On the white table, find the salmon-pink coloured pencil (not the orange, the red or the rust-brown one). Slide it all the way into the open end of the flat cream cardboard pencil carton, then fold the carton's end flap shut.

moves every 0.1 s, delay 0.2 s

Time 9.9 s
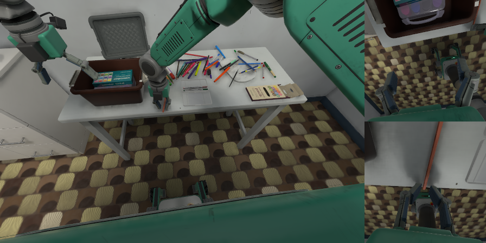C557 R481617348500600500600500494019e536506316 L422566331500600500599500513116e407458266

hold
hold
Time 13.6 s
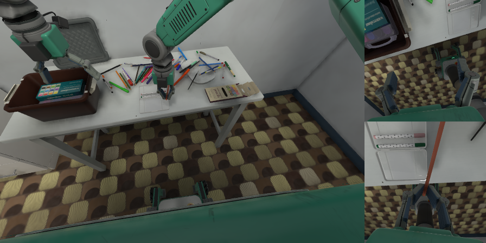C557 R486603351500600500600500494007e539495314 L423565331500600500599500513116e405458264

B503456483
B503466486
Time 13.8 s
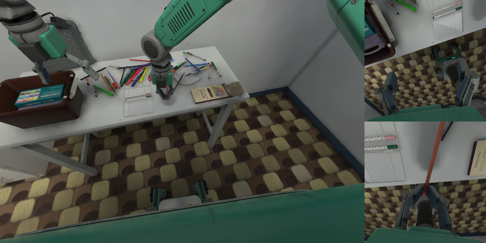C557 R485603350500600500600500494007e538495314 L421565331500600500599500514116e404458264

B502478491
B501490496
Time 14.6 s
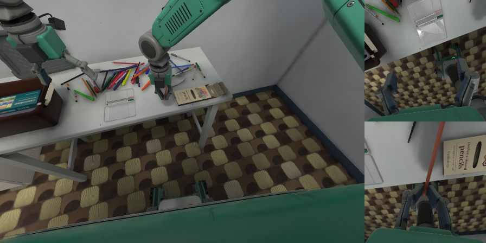C557 R484603350501600500600499494007e541496314 L421566331500600500599500514116e407458266

hold
hold
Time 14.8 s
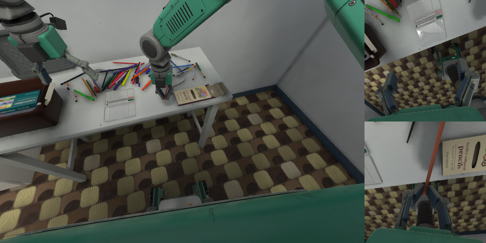C557 R485603350501600500600499494007e542495315 L421566331500600500599500513116e407458266

hold
R510496503499494499500 L509502502500504500500
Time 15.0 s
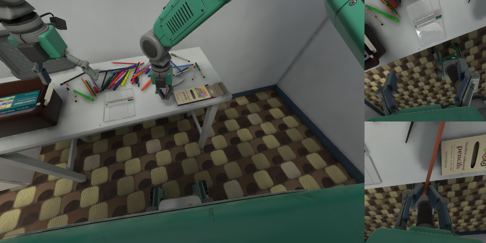C557 R485603350500600500600500494007e541495315 L422566331500600500599500513116e407458266

R521494507498488497500 L517506506500509500500
R527494510497485496500 L524509509500512500500
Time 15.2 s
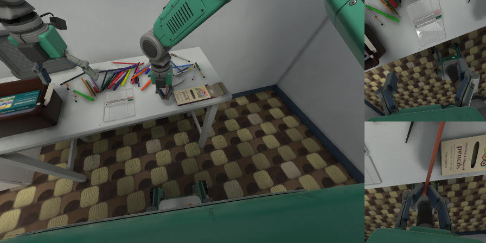C557 R485603350500600500600500494007e541495315 L421566331500600500599500513116e407458266

R528494510497483496500 L527510510500513500500
R528492510497483496500 L527510510500513500500
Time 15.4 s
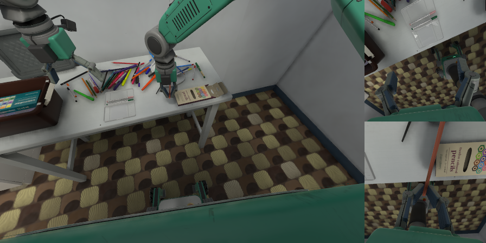C557 R491601353503600498600497506007e545495316 L426568333500600500600500505116e409459268

R528492510497484496500 L527510510501514500500
R528492510497484496500 L527510510501514500500
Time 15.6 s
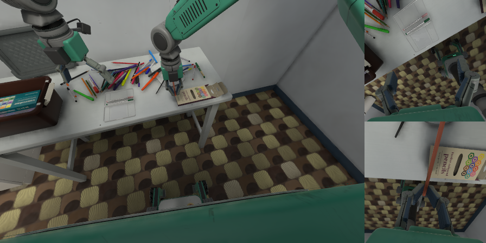C557 R497600355507600496598494519007e549495317 L432570336500600499600500494116e411461272

R528493510497483496500e517506507 L528510511500514500500
R528493510497483496500 L527511510500513500500
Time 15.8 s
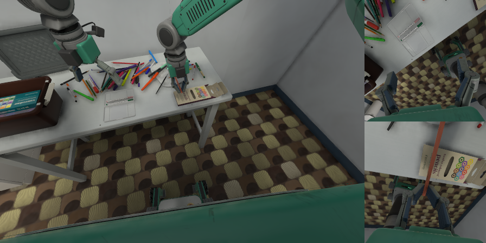C557 R503599358510599495595492531007e552495318 L438573338500600500599500484116e414463276

R528493510497483496500 L527511510500513500500
R528492510497483496500 L527510510501514500500
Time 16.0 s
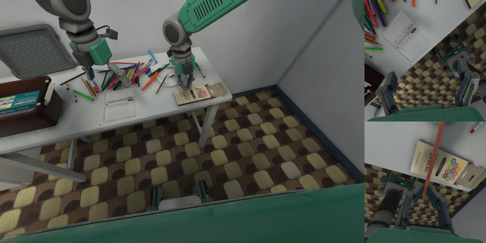C557 R507598360513599494591490541007e556496320 L442575340500600499597500476116e416466280

R528492510497484496500 L527510510501514500500
R528493510497484495500 L527510510500514499500
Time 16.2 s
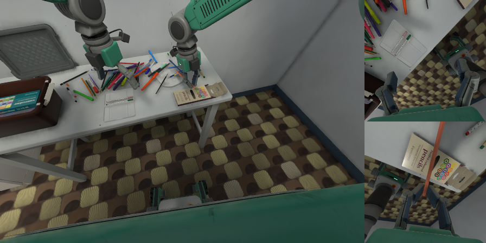C557 R514596363517598494583489555007e559496320 L449579343499600499593500463116e419469283

R527493510497483495500 L527510510500513499500
R527492510497483496500e513504504 L526511510501513500500e511521517
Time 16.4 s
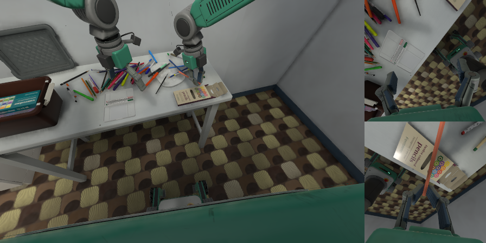C557 R521595365521597494575488565007e562495321 L455581346499600500588500453116e422472287

R528492510497484496500e514504503 L527510510501514500500
R528493510497484496500e512504503 L527510510500514500500
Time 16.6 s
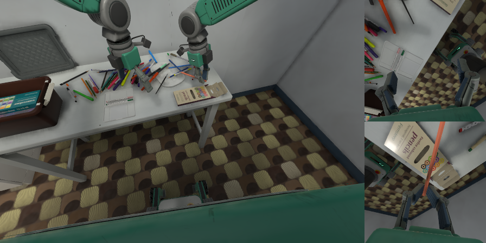C557 R526593367526597494565487575007e565495321 L461584348500600499583500445116e425476290

R527493510497483496500 L526511510500514500500
R527492510497483496500 L526511510501514499500
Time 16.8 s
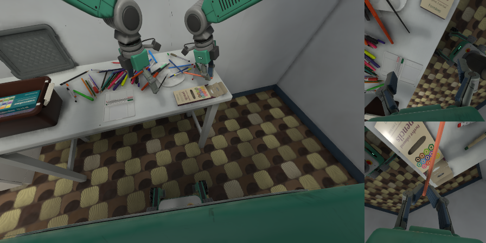C557 R531592369528596495557487581007e568495321 L466586350500600500578500438116e427480293

R526492510497484496500 L526510510501513499500
R527492510497484496500 L526510510500513500500
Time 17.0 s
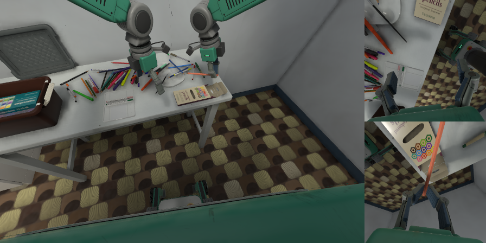C557 R538591372532595497543488590007e571495321 L473589353499600499569500428116e431484296

R527493510497483495500 L526511510500514500500
R527493510497483495500 L526511510501514499500
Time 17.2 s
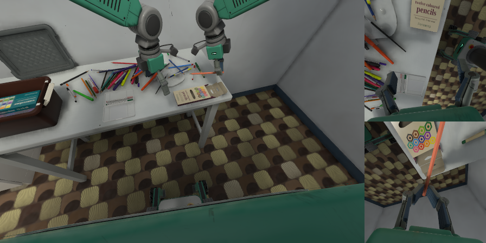C557 R544589375535594499531490595007e574494321 L479592356500600500562500421116e434489299

R526492510497483496500e514503501 L525510510501513500500
R526491510497483496500e516503500 L526510510501513500500
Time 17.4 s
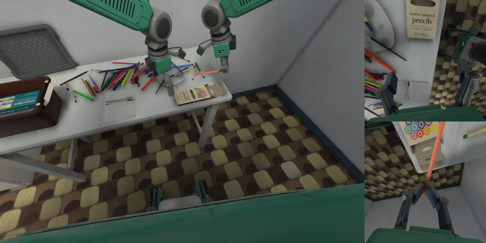C557 R550588378538592501518491598007e576494321 L485595358500600499552499415116e438494301

R526492510498484496500 L526511510501513500497
R526492510498484496500 L522514509500511500500
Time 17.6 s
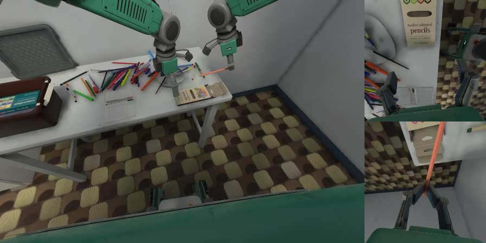C557 R556587380540591504504493600007e580493321 L490597361499600499544500410116e442499303

R525492510497484496500 L519516507500508499493
R523493509497485496500 L514515504501504499500
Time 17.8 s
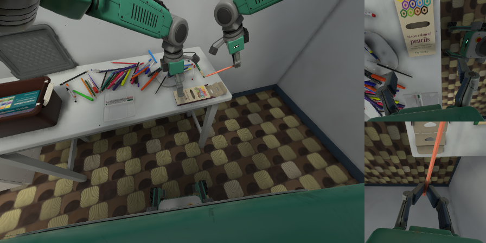C557 R562585383542590508492495600007e583493320 L496600363499600500535500406116e446505304

R519494507498487496500 L509513502
R510495503499493498500 L504506500
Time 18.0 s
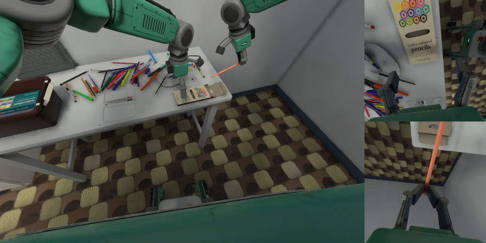C557 R568584385544589511480498598007e586492319 L500604365500600499530499405109e450511305

R502496500500498499500
hold
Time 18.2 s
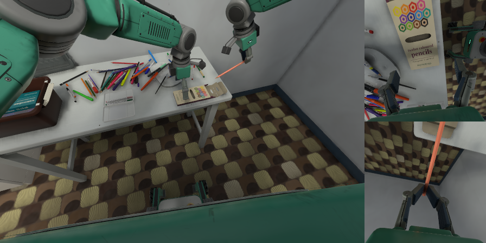C557 R572583387545588513471500596007e588491318 L502607365500600500530500404109e453514306

hold
hold
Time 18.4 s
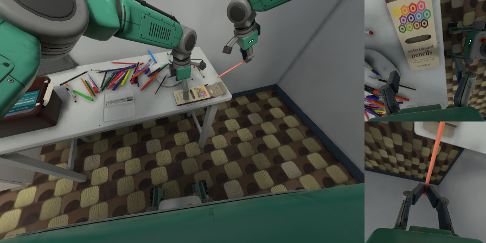C557 R572583387545588514470500596007e589491318 L502607365500600500530500404109e453515306

hold
L498499498
R498499498
hold
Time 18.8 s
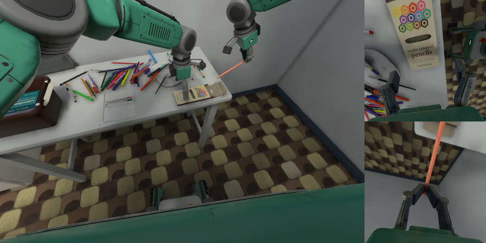C557 R572583387545588514471500596007e588491318 L502607365500600500530500405109e453515306

R499498499
hold
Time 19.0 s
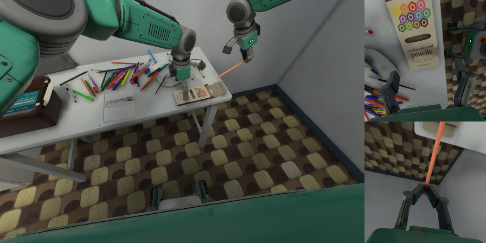C557 R572583387545588514471500596007e588491318 L501607365500600500530500405109e453515306

hold
L498509501500500500497
L497521502500501500496
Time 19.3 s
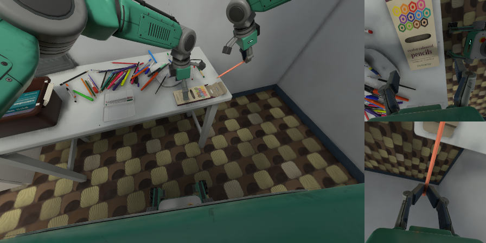C557 R572583387545588514471500596007e588491318 L501607365500600500530500405109e453515306

L498525502
L498522502
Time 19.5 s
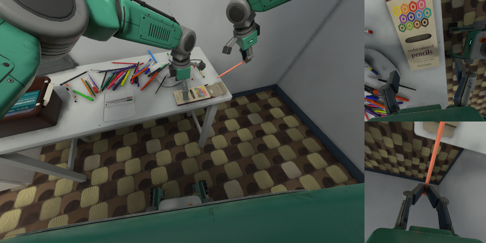C557 R572583387545588514471500596007e588491319 L501609366500600500530500405109e453516306

L498518500501500500497
L498515499
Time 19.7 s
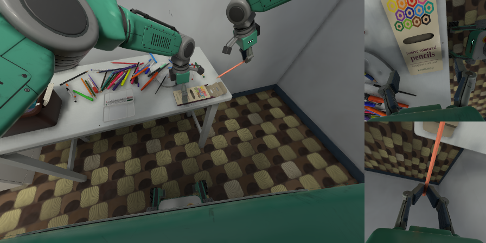C557 R572583387545588514471500596007e588491318 L501615366500600499529500404107e454521306

L499508498
hold
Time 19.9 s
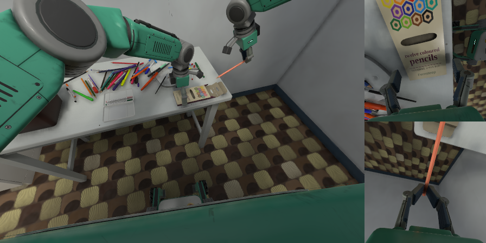C557 R572583387545588514471500596007e588491318 L501619367500600500529500404104e455525307

hold
L499498498500500500482
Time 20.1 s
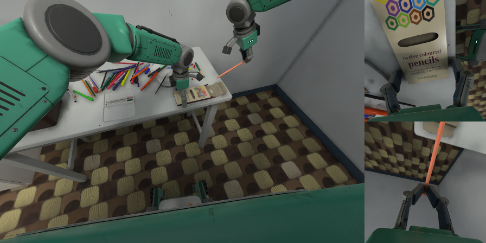C557 R572583387545588514471500596007e588491318 L501622367500600500529500404104e455527307

hold
hold
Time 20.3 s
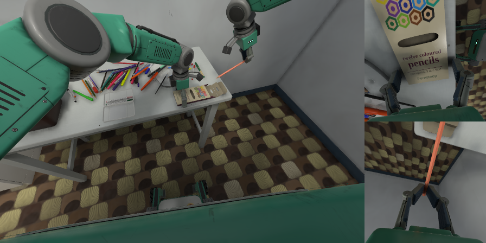C557 R572583387545588514471500596007e588491318 L501622367500600500529500404104e455527307

hold
hold
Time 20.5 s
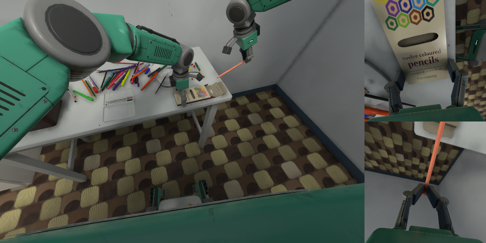C557 R572583387545588514471500596007e588491318 L501622367500600500529500404088e455527307

hold
R497501498 L499497499501500495500
R495504498 L498495498502500491500
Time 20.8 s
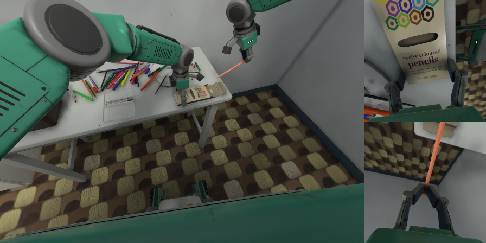C557 R572583387545588514471500596007e588491318 L501622367500600500529500404088e455527307

R493505499 L497494499503500489500
R493505499e497510506 L498494499504500489500
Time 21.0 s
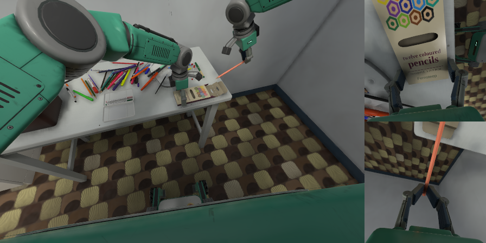C557 R571584387545588514471500596007e588491319 L501621367504600501529500404088e453526307

R493506499 L498495498503500490500e477498503
R494506499 L498495498503500491500e478501503
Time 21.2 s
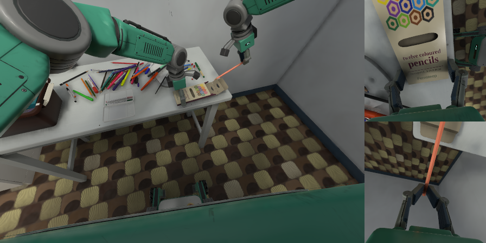C557 R570586387545588514471500596007e587492319 L500621367513599504529500404087e448523308

R494505499 L499497498502500494500
R495503499
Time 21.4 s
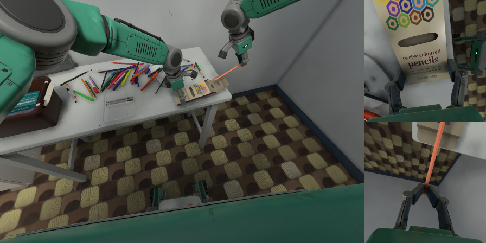C557 R569587387545588513471500596007e587494320 L500620367518598506529500404087e443521308

hold
hold
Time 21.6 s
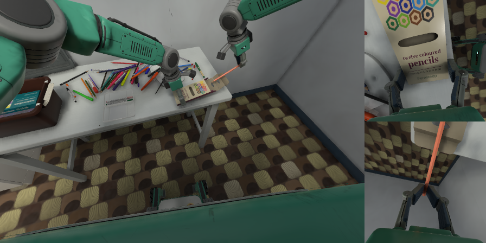C557 R567589387545588514471500596007e586495321 L500620367523597507529500404087e440520309

hold
hold
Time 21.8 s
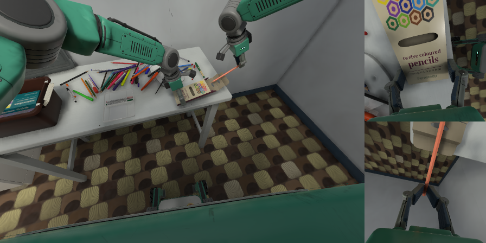C557 R567589387545588514471500596007e585495321 L500620367523597507529500404087e440521309

R497505498500500501500
R494511497500501503500
R494513496499501504500 L499499499
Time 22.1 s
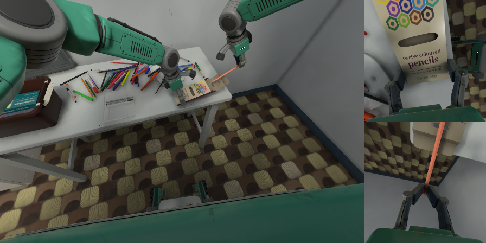C557 R567589387545588514471500596007e585495321 L500620367523597507529500404087e440521309

R494512497499500505500
R495512497499500507500
